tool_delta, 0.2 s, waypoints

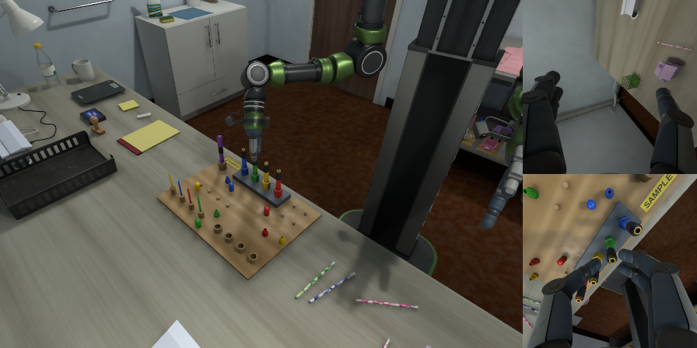R -26 626 838, 0 100 4, 5 -4 100, 23, tips 0 -21 146, 12 20 146, -12 19 147. L 366 369 352, -52 51 -69, 31 86 41, 126, tips 0 75 145, 12 -74 147, -12 -74 147. Base. Camera 775, 0 65 76, 100 1 0

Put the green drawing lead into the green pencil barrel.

R513489477500500500501t500500500i500501500m500500500 L500500500 B500500500
